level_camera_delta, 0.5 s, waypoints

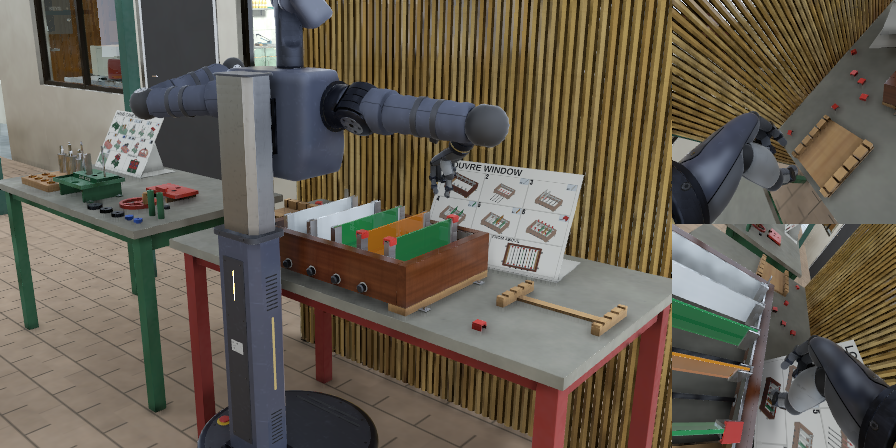R 288 469 1906, 1 100 -2, -46 2 89, 22, tips 15 21 124, 15 72 125, 7 44 74, -10 41 66, -21 39 59. L -234 352 2351, 0 100 0, -86 0 -50, 20, tips 15 -22 124, 15 -72 125, 6 -43 74, -10 -40 66, -21 -39 59. Base. Camera 683, 0 28 96, 100 1 0

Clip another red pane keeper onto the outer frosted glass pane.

R462510650502568499499t500500500i500500500m500500500r500499500l500500500 L499500500500500500501t500500500i500501500m500500500r500500500l500500500 B500500500
